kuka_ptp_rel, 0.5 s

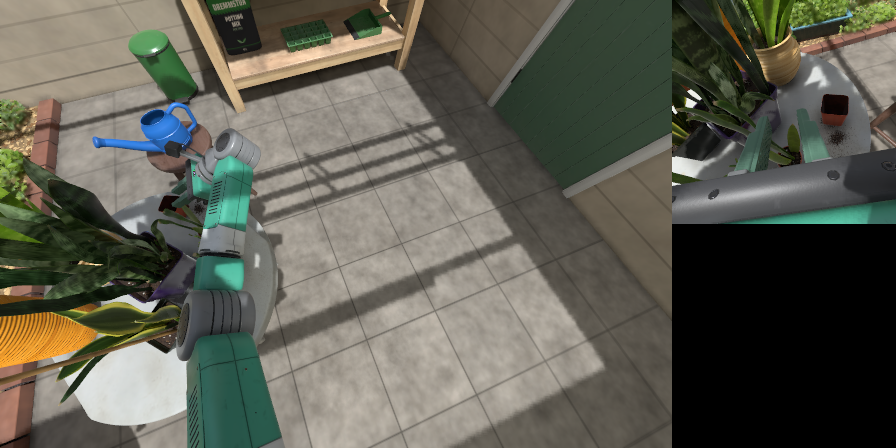R joints 133 -54 -124 58 19 -108 86, 506 422 783, -30 82 -48, 94 34 0, 29. Torso joints 86. Camera 256 3 1294, 36 2 -93, 5 -100 0

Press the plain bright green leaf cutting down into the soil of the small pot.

PTP_REL {A1 -3.76, A2 4.31, A3 1.12, A4 9.41, A5 1.80, A6 2.05, A7 4.96}
GRIP(26.4)
